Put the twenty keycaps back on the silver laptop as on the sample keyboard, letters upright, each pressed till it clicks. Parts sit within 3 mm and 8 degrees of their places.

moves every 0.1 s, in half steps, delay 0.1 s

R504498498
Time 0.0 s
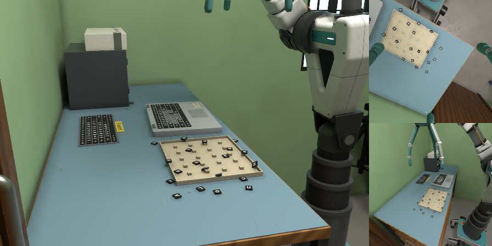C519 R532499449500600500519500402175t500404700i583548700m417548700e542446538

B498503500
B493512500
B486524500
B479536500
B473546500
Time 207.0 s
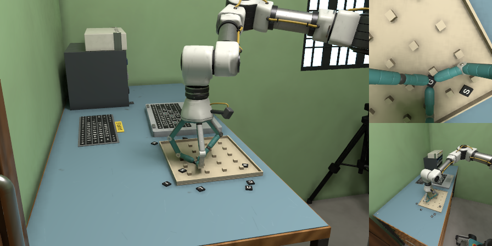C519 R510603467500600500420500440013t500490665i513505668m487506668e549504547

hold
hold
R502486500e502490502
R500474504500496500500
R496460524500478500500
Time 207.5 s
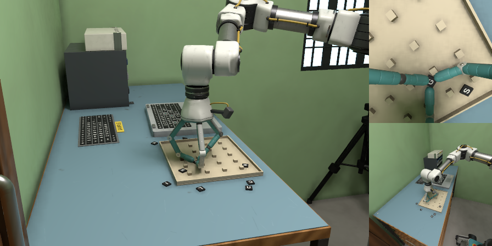C519 R510603468500600500420500440013t500491665i513505668m487506668e549504547

R493456551500454500500
R486456586500426500500
R480464610500404500500e538498585
R477476623500394500500e542506588
R476486627500388500500e544510584
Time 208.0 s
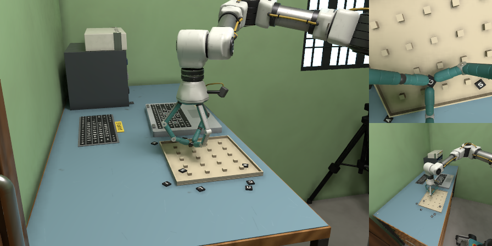C519 R507595483500600499455500411013t500491665i513505668m487506668e554502558

R478494627502388500500e543518578
R476498627502388500500e543518570
R475498625502388500500e544516566
R477498625500386500500e546518564
R478498627500386502500e544522558
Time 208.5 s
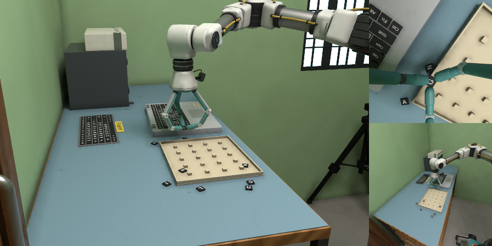C519 R502594511501600500535499406013t500491665i513505668m487506668e564504575

R478498627500386502500e543522554
R478496627502388502500e540518546
R478496627502388502500e536516539
R476496627502388500500e533514533
R477500623500390500500e529512527
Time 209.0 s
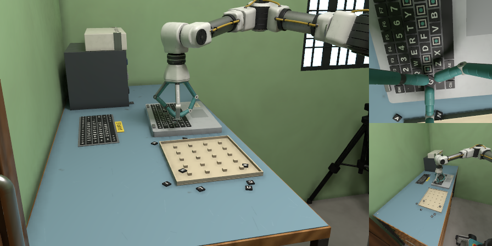C519 R497594535500600500590500456013t500491665i513505668m487506668e573508586

R481508602500408500500
R487514576500432502500
R494512541502460502500
hold
hold
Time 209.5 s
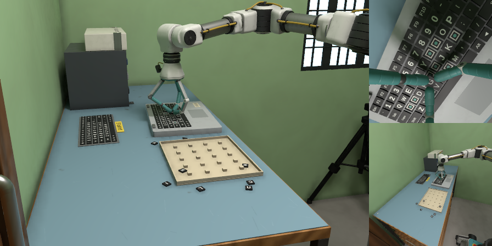C519 R492596557500600500598500518013t500491665i513505668m487506668e578510591

hold
hold
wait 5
R502504498500502500500
R500512498498504500500
R500514498
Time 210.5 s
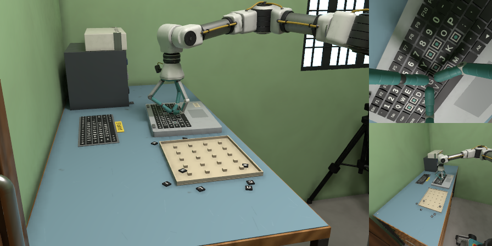C519 R492596557500600500598500519013t500491665i513505668m487506668e577510591

R500510498i495499498m505499498
R502504498t500501500i498500500m502499500
Rt500499500i501500500m499500500
Rt500498500i501501500m499501500
Rt500497500i502501500m498501500
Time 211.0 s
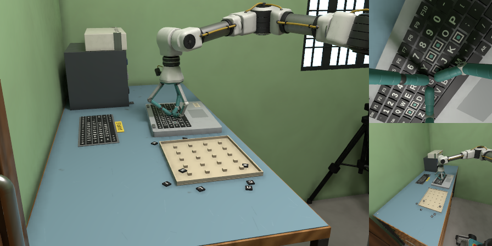C519 R492599556500600499598500517013t500491665i513506668m487506668e577511590

Rt500495501i502502500m498502500
hold
hold
hold
R504490498
R504484498
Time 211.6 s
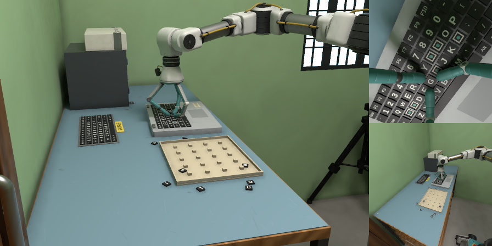C519 R492599556500600499598500517021t500485666i516508668m484508668e577511590

R504484498
Rt500499501i499500500m501500500
Ri499501500
Rt500499501
Rt500499500
Rt500503500i497498500m503499500
Rt500505500i495497500m505498500
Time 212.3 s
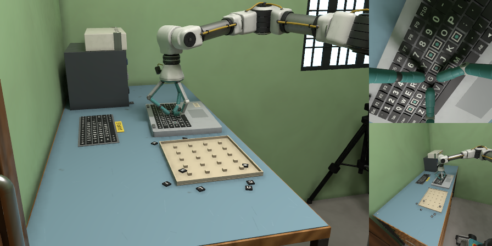C519 R492597556500600499598500517021t500484667i515509668m485508668e577511591

R500498500502502502500t500505500m505498500
R500500500t500505500i495497500m504497500
R502502500t500505500i495497500m504497500
R504506498t500505500i495497500m504497500
R504508498t500505500i495497500m505498500
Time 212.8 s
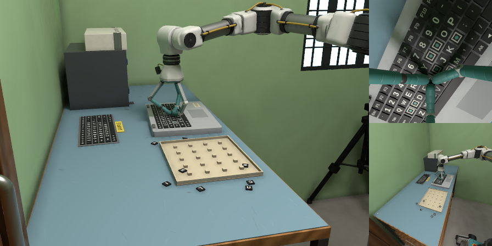C519 R492598557500600500599500516004t500492667i507504668m492504668e577511591

R504512500t500501500i499500500m501500500
R504514500t500503498i496498497m504498497
R504520502t500504497i494496496m506496496
R504524504
hold
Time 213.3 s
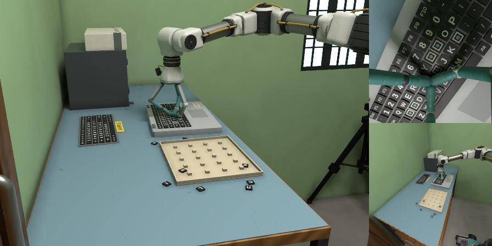C519 R492599556499600500599501516000t500495666i505503667m494504667e577512591

R504522504
hold
hold
R504526504500494498500
R506530503500488498500
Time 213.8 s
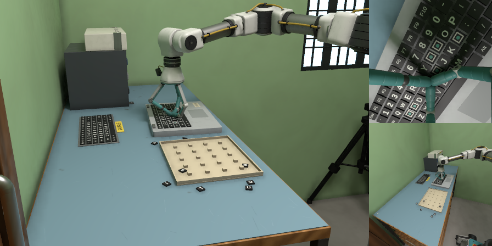C519 R492599557499600500599501517000t500496665i505503666m494503666e577512591

hold
R506528503
Rt500503501m505497500
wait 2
R506502503
R508478499e500488500
